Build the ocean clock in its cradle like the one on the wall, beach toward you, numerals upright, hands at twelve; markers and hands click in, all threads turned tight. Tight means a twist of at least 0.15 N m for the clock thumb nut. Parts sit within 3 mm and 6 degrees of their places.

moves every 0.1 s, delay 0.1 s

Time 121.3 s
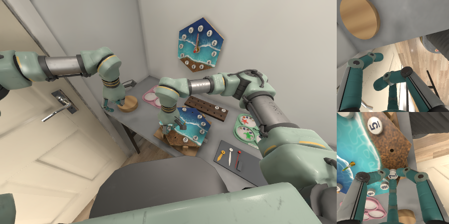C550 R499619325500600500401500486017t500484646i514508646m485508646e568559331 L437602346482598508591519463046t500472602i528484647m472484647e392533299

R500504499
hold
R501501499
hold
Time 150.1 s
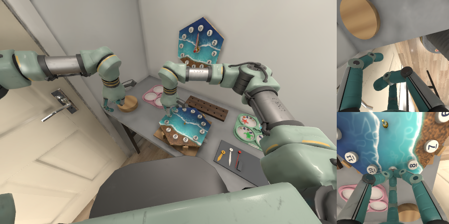C550 R500618350500600500405500469002t500492647i508505647m492505647e568554331 L437601346482598508591519463046t500472602i528484647m472484647e392532299

R501515499
R501511499m502499500
R501505499m503498500
R501498499
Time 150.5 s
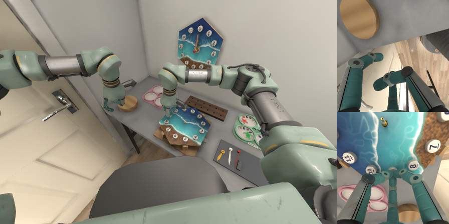C549 R500619351500600501405500469001t500492646i507504646m492504646e568555332 L436601346482598508591519463046t500471602i528484647m472484647e392532300

R501492499t500500501m502499500
R498489487
R490489465
R487494455t500501499
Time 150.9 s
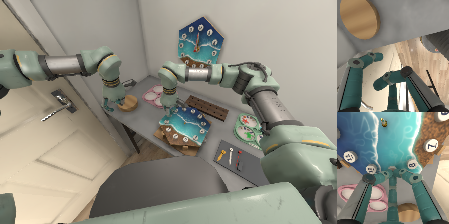C550 R500617348500600500405500469001t500491647i508505647m493504647e568554330 L437601345482598507591519463046t500471602i528484647m472484647e392532298

R489500463
R494509479
R498518492
R500520497
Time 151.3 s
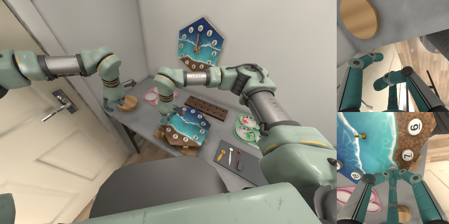C550 R496618338500600500405500469001t500492647i508505647m493504647e566555332 L437601346482598508591519463046t500472602i528484647m472484647e392532299

hold
R501511499
R501505499t500502500
R501499499
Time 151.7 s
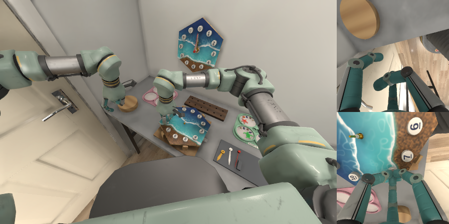C549 R496619339500600501405500469001t500491647i508504647m493503647e566556332 L436601346482598508591519463046t500471602i528484647m472484647e392532300

R501492499
R503489486e502491500
R508489465
R510494455
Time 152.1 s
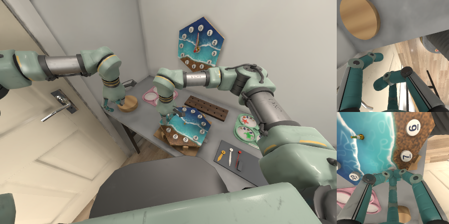C550 R496617336500600500405500469001t500492647i508505647m493504647e566555331 L437601346482598507591519463046t500472602i528484647m472484647e392532298

R509501462
R505509478
R502518491
R501520497
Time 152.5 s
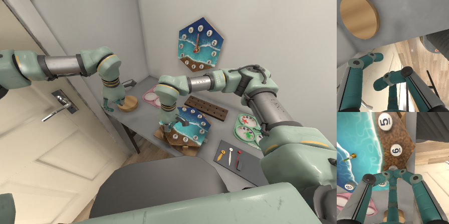C549 R498618326500600500405500469001t500492647i508505647m493504647e568555331 L436601346482598508591519463046t500471602i528484647m472484647e392532299

hold
R501511499m501500500
R501505499
R501499499
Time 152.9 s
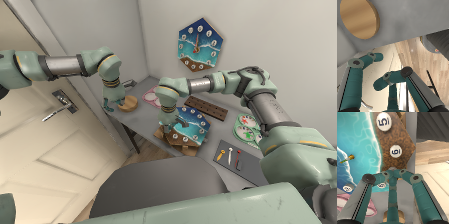C549 R498619326500600501405500469001t500492647i508504647m493504647e568557332 L436601346482598508591519463046t500472602i528484647m472484647e392532300

R501492499
R509489489
R523489472
R530494464i500499500
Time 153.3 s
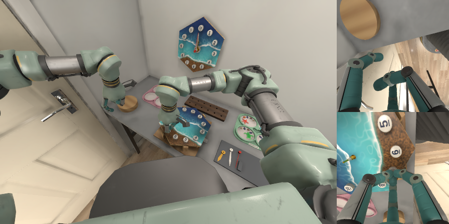C550 R500617324500600500405500469001t500492647i508505647m493505647e569556330 L437601346482598507591519463046t500471602i528484647m472484647e392532298

R525501471
R514509484
R506518493
R502520497
